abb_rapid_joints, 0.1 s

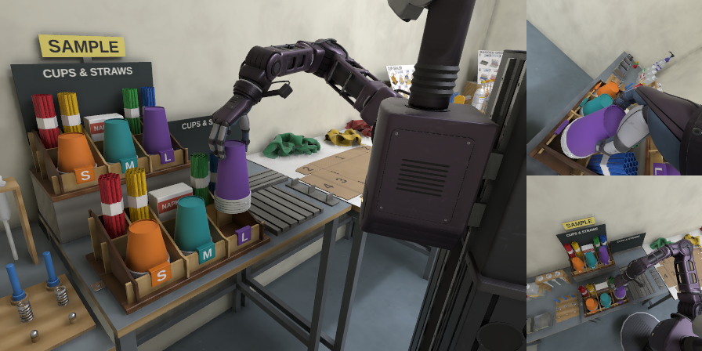R joints 120 44 -102 122 103 -51 15, 410 -19 215, 0 -1 -100, 45 89 -1, 53, tips 13 3 105, 20 68 106, 5 69 105, -8 35 49, -18 34 44. Torso joints 569. Base. Camera 127 613 452, 29 -87 -39, -94 -33 5
MoveAbsJ [119.6,43.5,-102.0,121.7,103.1,-51.3,15.5], vmax, fine, tool0;
g_MoveTo 52.5;
Set_thumb [12.7,3.1,104.5];
Set_index [20.3,67.9,105.5];
Set_middle [5.3,68.6,105.4];
Set_ring [-8.4,35.1,48.6];
Set_little [-18.0,34.2,44.1];
Set_torso [568.6];
Set_base [0.0,0.0,0.0];

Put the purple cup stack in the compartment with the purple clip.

MoveAbsJ [118.9,42.5,-102.2,121.3,101.8,-50.3,16.5], vmax, fine, tool0;
g_MoveTo 37.8;
Set_thumb [12.4,10.0,104.8];
Set_index [19.9,64.0,105.3];
Set_middle [5.2,65.7,104.7];
Set_ring [-8.8,34.6,49.0];
Set_little [-17.7,34.2,44.0];
Set_base [0.0,0.1,0.0];
